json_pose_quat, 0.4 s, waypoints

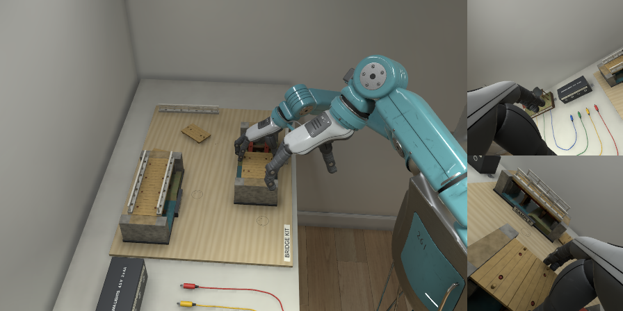R 414 -471 944, 2 3 -100, 94 -33 1, 88, tips 15 -5 125, 21 98 126, 4 97 125. L 469 -63 1291, 0 0 -100, -100 0 0, 96, tips 15 12 123, 21 -106 124, 4 -106 125. Base. Camera 742 492 1909, -19 -70 -69, -97 26 0
{"right": {"position": [0.414, -0.471, 0.944], "rotation": [0.008, -0.816, -0.577, -0.019], "gripper": 0.088, "thumb": [0.015, -0.005, 0.125], "index": [0.021, 0.098, 0.126], "middle": [0.004, 0.097, 0.125]}, "left": {"position": [0.469, -0.063, 1.291], "rotation": [0.000, 0.707, -0.707, 0.000], "gripper": 0.096, "thumb": [0.015, 0.012, 0.123], "index": [0.021, -0.106, 0.124], "middle": [0.004, -0.106, 0.125]}, "base": [0.000, 0.000, 0.000]}

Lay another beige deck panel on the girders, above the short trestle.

{"right": {"rotation": [0.007, -0.816, -0.577, -0.013], "gripper": 0.096, "thumb": [0.015, -0.009, 0.124], "index": [0.021, 0.102, 0.125], "middle": [0.004, 0.105, 0.125]}, "left": {"position": [0.468, -0.063, 1.292]}}
